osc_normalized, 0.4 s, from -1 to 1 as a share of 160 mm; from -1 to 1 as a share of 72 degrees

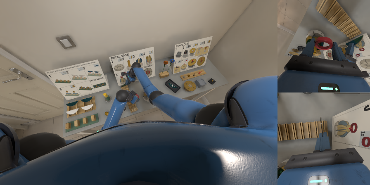R 576 26 79, -7 44 -89, 94 32 9, 1. L 375 -26 173, 28 -32 -90, 75 66 0, 57. Base. Camera 91 -9 857, 43 -7 -90, -16 -99 0

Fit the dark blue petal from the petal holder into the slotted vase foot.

[-0.057, -0.413, 0.167, 0.090, -0.241, 0.237, 1.00, 0.000, 0.000, 0.000, 0.000, 0.000, 0.000, 0.00, 0.000, 0.000, 0.000]
